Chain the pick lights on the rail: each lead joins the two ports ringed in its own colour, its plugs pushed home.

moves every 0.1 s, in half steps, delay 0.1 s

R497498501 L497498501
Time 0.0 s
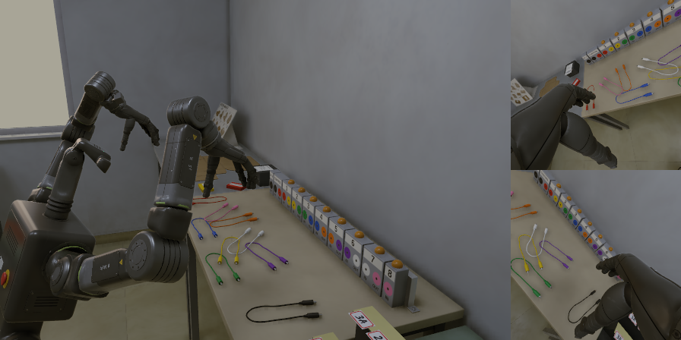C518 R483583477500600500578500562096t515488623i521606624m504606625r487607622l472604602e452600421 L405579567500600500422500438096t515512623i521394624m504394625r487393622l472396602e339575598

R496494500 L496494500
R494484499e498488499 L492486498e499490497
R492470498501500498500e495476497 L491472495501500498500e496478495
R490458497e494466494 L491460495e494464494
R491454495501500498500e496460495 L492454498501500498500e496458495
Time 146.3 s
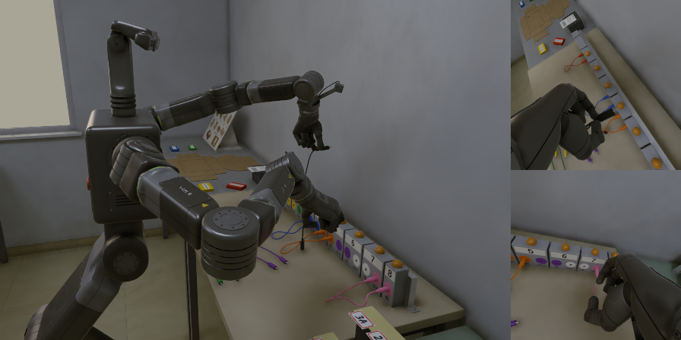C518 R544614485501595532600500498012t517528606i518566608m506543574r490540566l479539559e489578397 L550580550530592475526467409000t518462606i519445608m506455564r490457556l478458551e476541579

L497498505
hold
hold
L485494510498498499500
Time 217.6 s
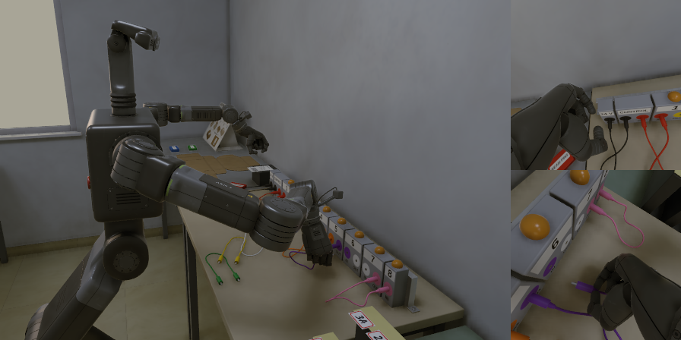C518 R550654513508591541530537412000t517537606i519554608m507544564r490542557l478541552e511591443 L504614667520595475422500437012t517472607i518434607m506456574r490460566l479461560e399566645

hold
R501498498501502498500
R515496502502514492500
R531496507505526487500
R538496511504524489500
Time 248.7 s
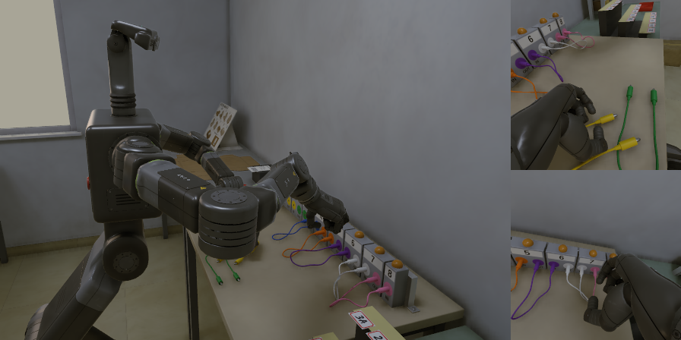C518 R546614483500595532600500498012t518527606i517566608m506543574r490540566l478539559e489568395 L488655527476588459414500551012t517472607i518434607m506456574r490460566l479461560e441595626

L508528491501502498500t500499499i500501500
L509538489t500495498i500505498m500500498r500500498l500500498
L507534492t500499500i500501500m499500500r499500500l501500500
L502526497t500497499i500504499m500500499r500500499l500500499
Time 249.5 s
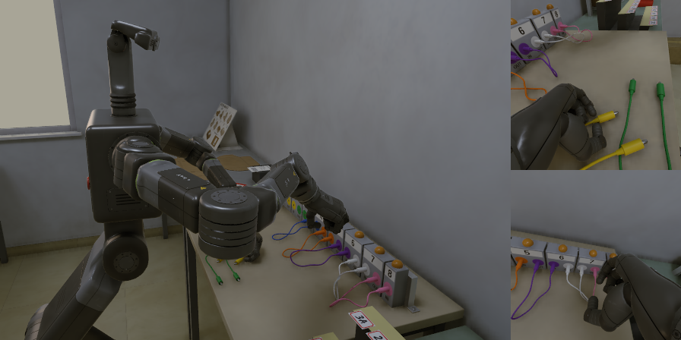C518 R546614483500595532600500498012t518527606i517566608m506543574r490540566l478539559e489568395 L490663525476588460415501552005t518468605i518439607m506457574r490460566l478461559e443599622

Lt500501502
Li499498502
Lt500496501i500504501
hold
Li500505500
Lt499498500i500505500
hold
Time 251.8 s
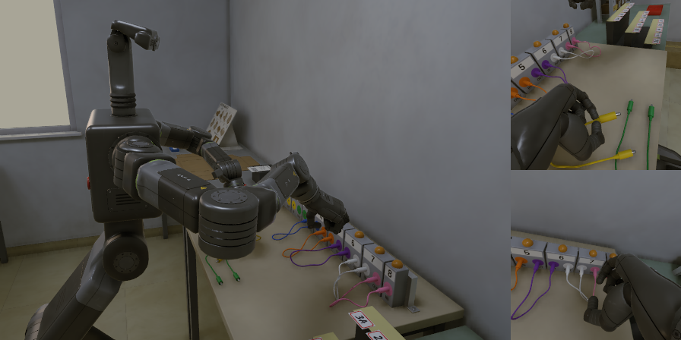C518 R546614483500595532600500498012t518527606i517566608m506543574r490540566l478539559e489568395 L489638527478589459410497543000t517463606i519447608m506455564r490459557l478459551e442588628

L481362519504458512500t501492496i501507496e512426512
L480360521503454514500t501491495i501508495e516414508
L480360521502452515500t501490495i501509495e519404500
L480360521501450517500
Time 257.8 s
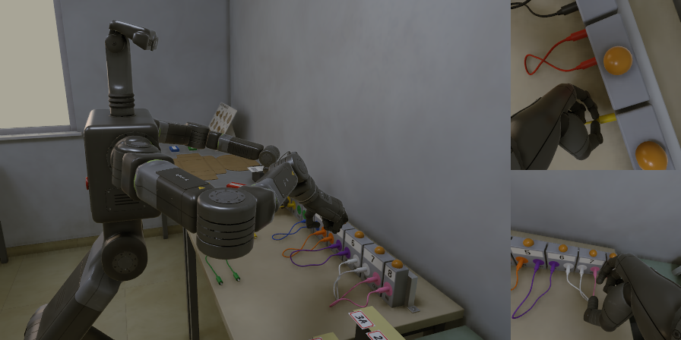C518 R546614483501595532600500498012t518527606i517566608m506543574r490540566l478539559e489568396 L530653610549574454537435434000t515462607i521447608m507455562r490457556l478459551e442585630

L521488503
L522488502
hold
hold
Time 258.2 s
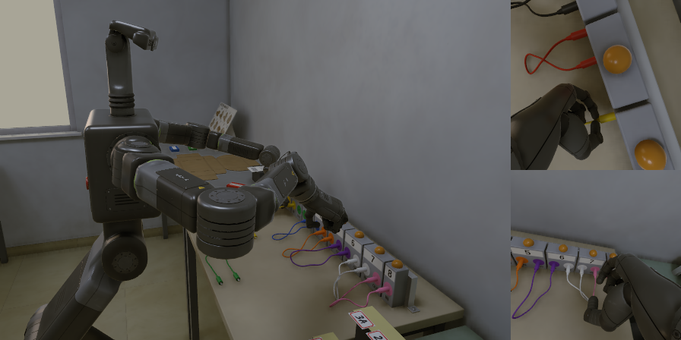C518 R546614483501595532600500498012t518527606i517566608m506543574r490540566l478539559e489568396 L531653610549574454537435434000t516462607i521446608m507455562r490457556l478459551e442585630

hold
L510494503t503492495i500510495m500500501r500500501l500500501
L502496501t502499498i499502497m500501505r500502503l501502502
L500498500t501507499i498493499m500502508r500502505l501501504
Lt501510501i498488500m500500506r500502508l501501505
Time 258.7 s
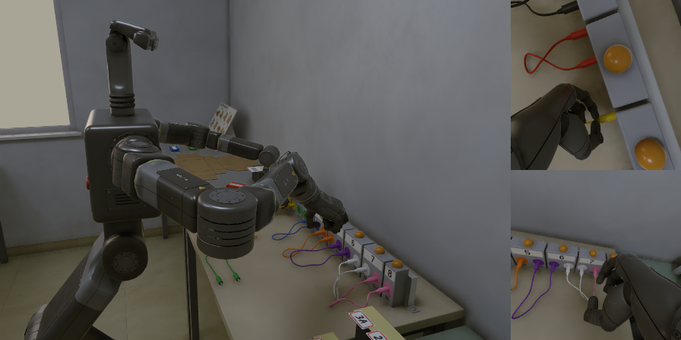C518 R546614483500595532600500498012t518527606i517566608m506543574r490540566l478539559e489568395 L531653610550574454536434434000t516462607i520446608m507456564r490458557l478459552e441585630

L495496501t501511503i498488501m500500506l500501504
L487490502t501506500i499494500m500500505r500500504l500500502
L476478497t500501499i499499500r500500502l500500502e485484514
L468466488500502500500e480478518
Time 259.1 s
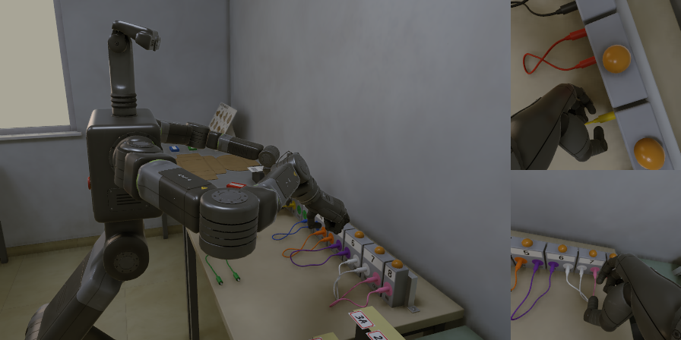C518 R547614483500595532600500498012t518527606i517566608m506543574r490540566l478539559e489568395 L530653610550573454536434434013t517473608i518434608m507457573r490460565l478461557e440584631

L457458474507516500500l500500502e473474521
L448456462514534499500e471474522
L444460450523550497500l501500501
L444470446528558496500
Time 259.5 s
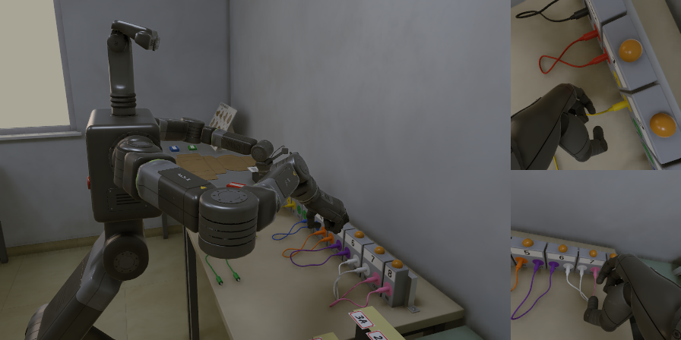C518 R546614483500595532600500498012t518527606i517566608m506543574r490540566l478539559e489568395 L523646605545575452529437428012t517472606i517434608m507457574r490460566l478461559e435580635

L450480444527564493500
L454486444527564490500
L457494444526564488500
L459498443525564485500e487494506
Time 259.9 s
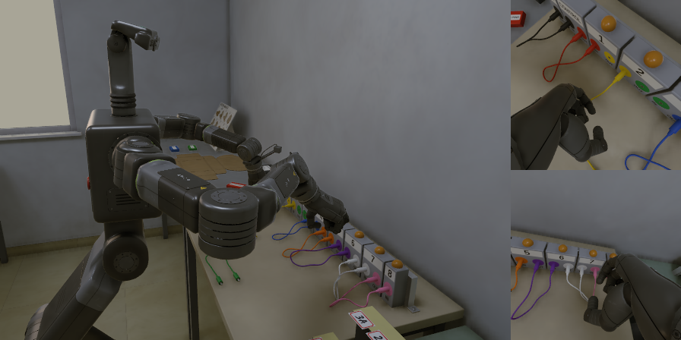C518 R546614483500595532600500498012t518527606i517566608m506543574r490540566l478539559e489568395 L512642595529583452493452413012t517472606i517434608m507457574r490460566l479461559e431577637

L461504444523564481500e480496509
L462506447520564479500
L464512448516564477500
L465518449514564476500
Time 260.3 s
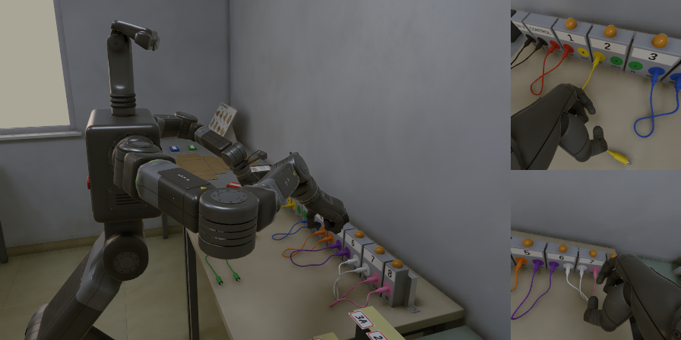C518 R546614483500595532600500498012t518527606i517566608m506543574r490540566l478539559e489568395 L505642584519588456451470418012t517472606i517434608m507457574r490460566l479461559e427577639

L466524452514564473500
L470528456510562471500e467512508
L475532464506558474500e468512507
L480536472504552477500
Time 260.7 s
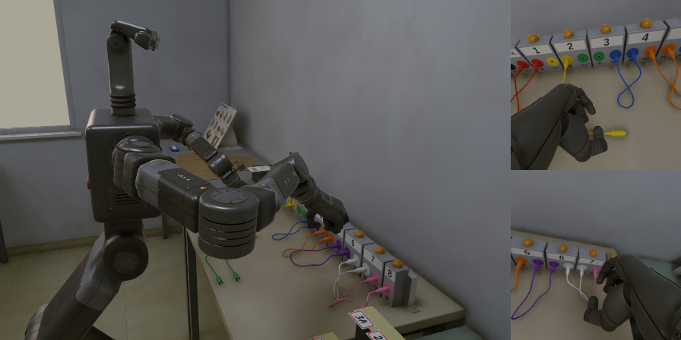C518 R546614483500595532600500498012t518527606i517566608m506543574r490540566l478539559e489568395 L498647574516589457417488445012t517472606i517434608m507457574r490460566l479461559e421580640

L486538480502536485500
L491536488501522491500
L496522495499510495500
hold
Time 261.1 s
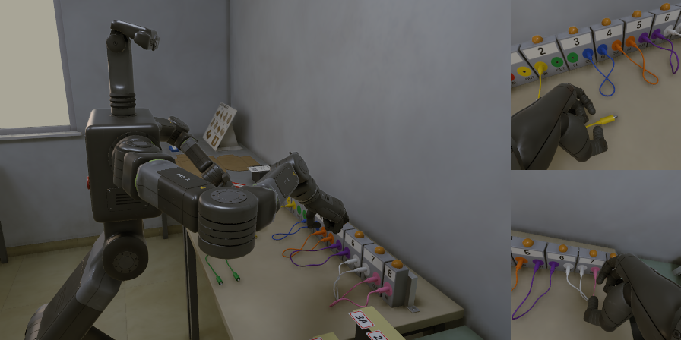C518 R546614483500595532600500498012t518527606i517566608m506543574r490540566l478539559e489568395 L495654570514588455405499469012t517472606i517434608m507457574r490460566l479461559e418583640

hold
hold
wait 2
L501498503
hold
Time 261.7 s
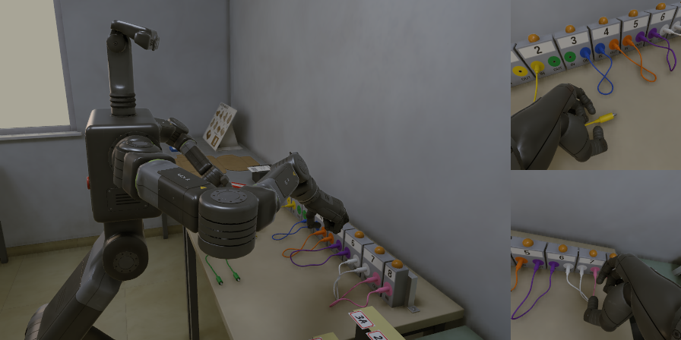C518 R546614483500595532600500498012t518527606i517566608m506543574r490540566l478539559e489568395 L495655570514588455404500470012t517472606i517434608m507457574r490460566l479461559e417584640

hold
hold
L507504492t500499499i500502499
L515508486t501495498i501505498m500500498r500500498l500500499
L520518482502500501500t500498500i500502500m499500500r499500500l500501500
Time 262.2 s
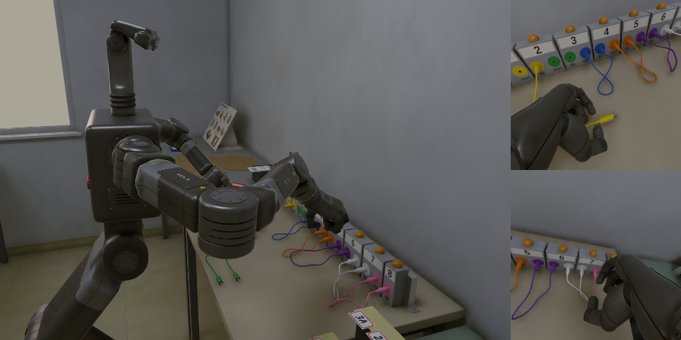C518 R546614483500595532600500498012t518527606i517566608m506543574r490540566l478539559e489568396 L496656569514588455405500470011t517471606i518435607m507457574r490460566l479461559e418584640

L519524484t501496499i501504499m500500498r500500499l500500499
L512528488t500502501i500498501m500500501r500500501l500500501
L506528494t500502501
L500522500
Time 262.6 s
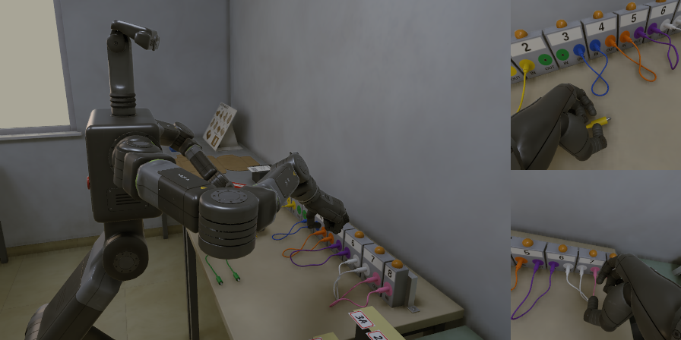C518 R546614483500595532600500498012t518527606i517566608m506543574r490540566l478539559e489568395 L500661566514588455404500470007t518469606i518437607m506457573r490460566l479461559e423588637

L499514502
L496506514e495494504
L493502524
L491502523
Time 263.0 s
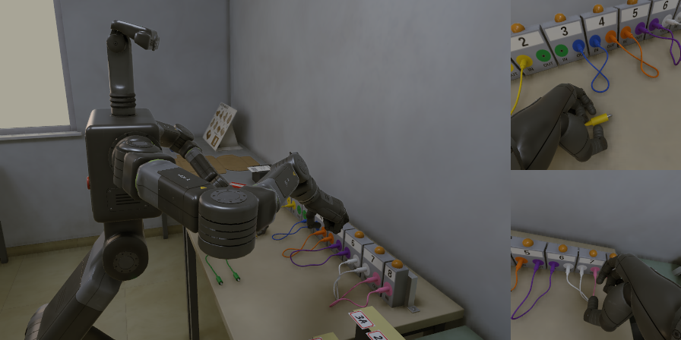C518 R546614483500595532600500498012t518527606i517566608m506543574r490540566l478539559e489568396 L499663567514588455404500470009t518470606i518435608m506457574r490460566l479461560e423590637

L495504513
L498506503i499500500
hold
hold
Lt499495501i500504501
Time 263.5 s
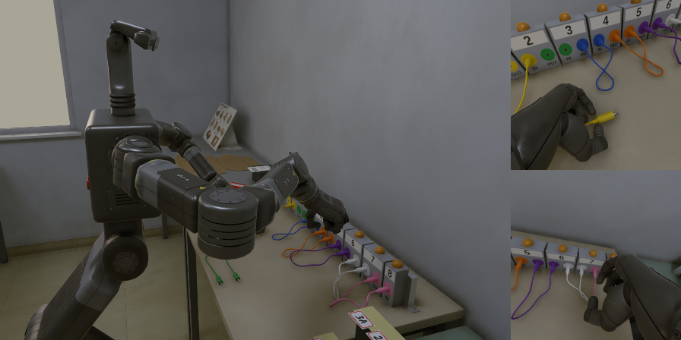C518 R546614483500595532600500498012t518527606i517566608m506543574r490540566l478539559e489568395 L499663569514588455404500470009t518471606i518436607m506457574r490460566l479461560e421588638

hold
Lt499496500i500504500
Lt499498500i501505500
hold
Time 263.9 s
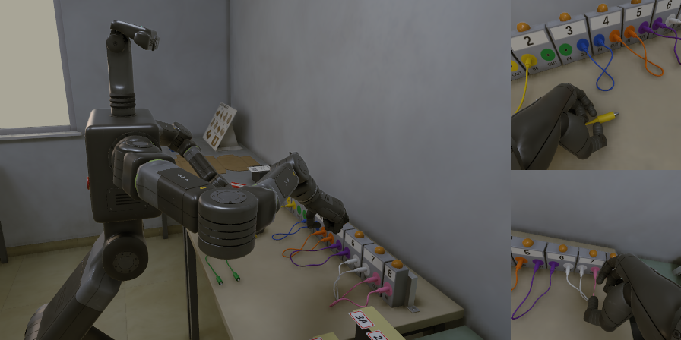C518 R546614483500595532600500498012t518527606i517566608m506543574r490540566l478539559e489568395 L499663570514588455404500470003t519466606i518440607m506457574r490460566l479461560e421588638

Lt499498500i500504500
L497504501t499498500i500504500
Lt499499501i500502501
Lt499500499i500502499m500500499r500500499
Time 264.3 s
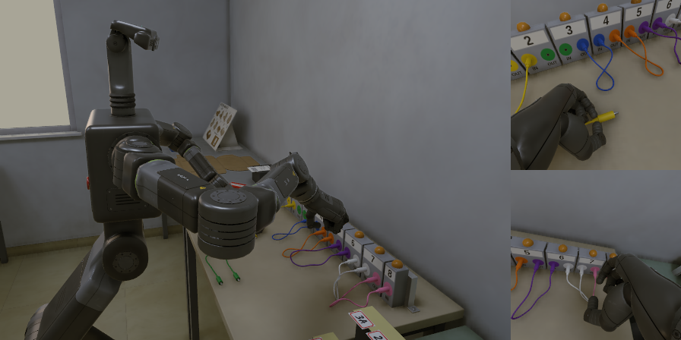C518 R546614483500595532600500498012t518527606i517566608m506543574r490540566l478539559e489568395 L499663570514588455405500470000t518465606i519444608m506457574r490460566l479461560e421588638

Lt500496497i501504497m500500497r500500497l500500497
Lt500494496i501506496l501500497
Lm500500497r500500497
Lt500493497i501507497m500500497r500500497l501499498
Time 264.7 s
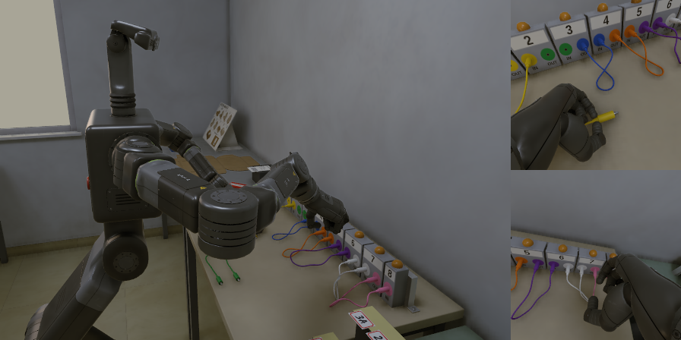C518 R546614483500595532600500498012t518527606i517566608m506543574r490540566l478539559e489568395 L499664570514588455405500470000t519465606i519444607m506457571r490460563l479461557e421588638

Lm500500497l501500498
Lm500500497r500500497l500500498
Lm500500497r500500497l500500498
hold
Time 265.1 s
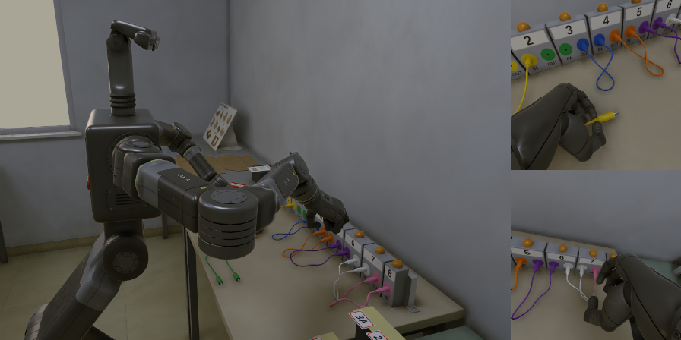C518 R546614483500595532600500498012t518527606i517566608m506543574r490540566l478539559e489568395 L499663570514588455405500470000t519465606i519444607m507457567r490460560l479460554e421588638

Lm500500497r500499498l500499498
hold
L497502501
L499490506m500499498r500499499l500499499
L502474513500496500500
L505456526500482500500m500499499r499499499l500499499
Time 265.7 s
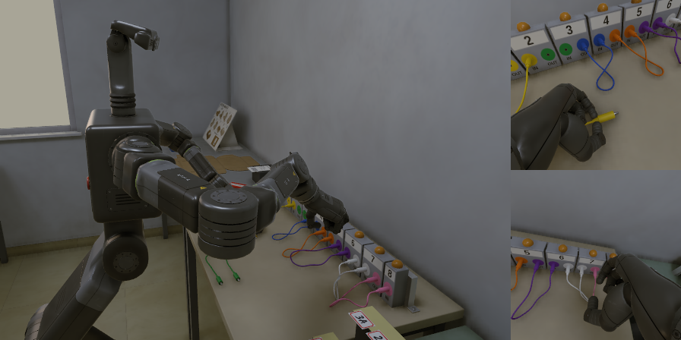C518 R546614483500595532600500498012t518527606i517566608m506543574r490540566l478539559e489568395 L499663570514588455405500470000t518465606i519444607m507456564r490459557l478459552e421588638

L509448540501464503500t500496498i501504498r499499499
L511450556501446503500t500497499m500500501e491486507
L515454568501434503500r500499500l500500501e501490503
L517464573500430504500t500496498
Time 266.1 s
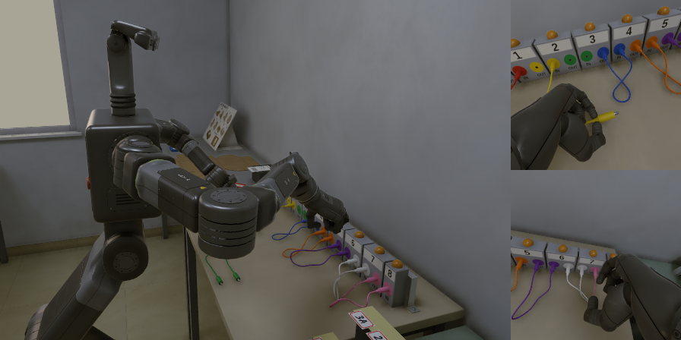C518 R546614483500595532600500498012t518527606i517566608m506543574r490540566l478539559e489568395 L501655577522589459413499451000t518465606i519445607m507455563r490458556l478458551e418585640

L519472574500430504500t500495498i500504498l501500500
L520480572500430504500t501494497
L520486575500428504500t501494497i501505497m500499499r500499499l500500499e536506487
L521492573500428504500t501493497i501506497
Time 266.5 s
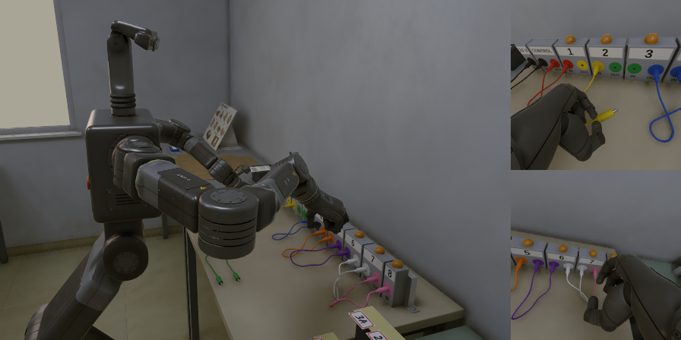C518 R546614483500595532600500498012t518527606i517566608m506543574r490540566l478539559e489568395 L505649592536589473444497417000t518464606i519446607m507456563r490458557l478458552e420585639

L522496572500428504500t500493497i501507497
L523502570500428504500
L525508567498428503500t500493496e551516473
L523514558498434503500t500493497
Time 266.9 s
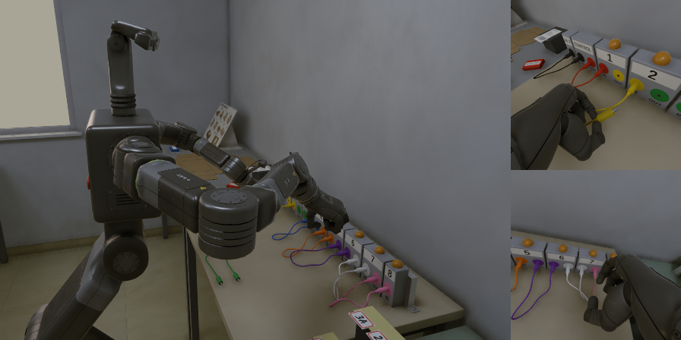C518 R546614483500595532600500498012t518527606i517566608m506543574r490540566l478539559e489568395 L509648607542590491489495401000t518463606i519447607m507455562r490457556l478458551e428587636

L522518546498444503500t501494498i501505498
L517522534499460502500t501495498i501504498
L514522523500474500500t501497499i501503499m500500501
L507514511500488500500r500501501l501501501
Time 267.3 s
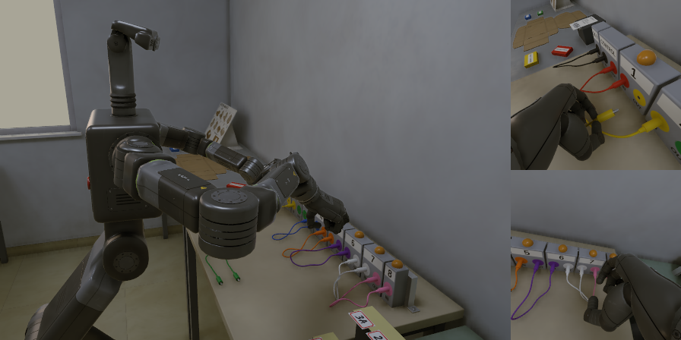C518 R546614483500595532600500498012t518527606i517566608m506543574r490540566l478539559e489568395 L514652617541591505527493404000t518463606i519446608m507455562r490457556l478458551e437591630

Lt500496498m500501502
Li500504498r500501501
hold
hold
